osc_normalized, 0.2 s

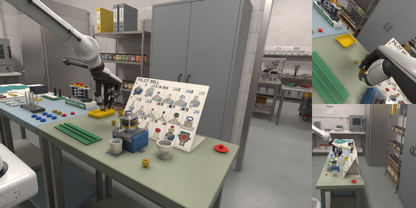R 548 36 141, 2 0 -100, 96 30 1, 16, tips 22 47 176, 34 84 178, 9 85 177, -14 61 80, -31 59 72. Base. Camera 3 -631 371, 80 55 -25, 57 -82 5

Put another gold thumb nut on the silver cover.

[0.000, -0.167, 0.140, 0.002, -0.006, 0.197, 0.98, 0.000, 0.000, 0.000, 0.000, 0.000, 0.000, 0.000, 0.000, 0.000, 0.000, 0.000, 0.000, 0.000, 0.000, 0.000, 0.000, 0.000, 0.000]
